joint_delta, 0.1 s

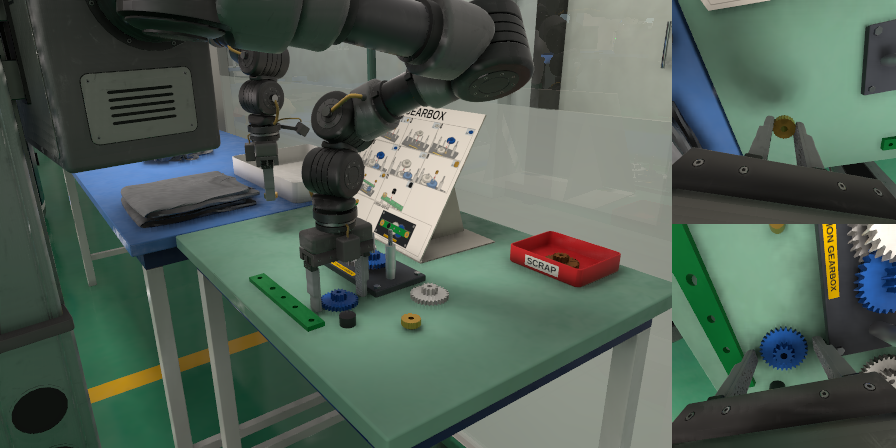R joints 79 14 -122 123 -66 -27 -68, 326 -136 814, 0 0 -100, 100 -9 0, 77. L joints 92 34 -116 120 -67 -11 145, 422 234 894, 0 0 -100, -49 -87 0, 28. Torso joints 792. Base. Camera -143 -775 1220, 56 76 -33, 80 -60 -5

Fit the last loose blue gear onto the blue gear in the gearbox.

R500500500499500501499460 L500500500500500500500472 B500500500
